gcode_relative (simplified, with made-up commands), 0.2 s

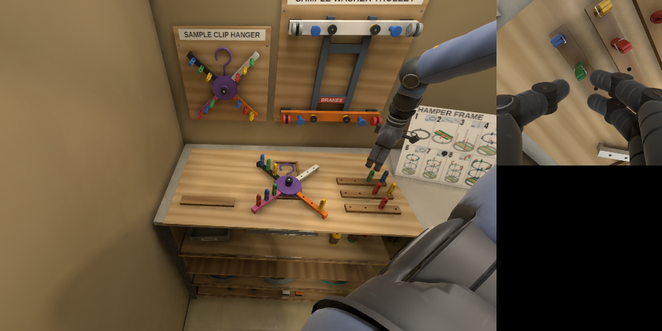R 445 -845 944, 0 2 -100, -30 95 1, 21, tips 0 -23 177, 15 21 178, -15 21 178. Base. Head -32 41. Camera 137 -68 1544, 63 -39 -67, -53 -85 -1

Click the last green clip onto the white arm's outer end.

G91 G1 X0.3 Y-0.1 Z-0.5 A0.0 B0.0 C0.0 S21.3
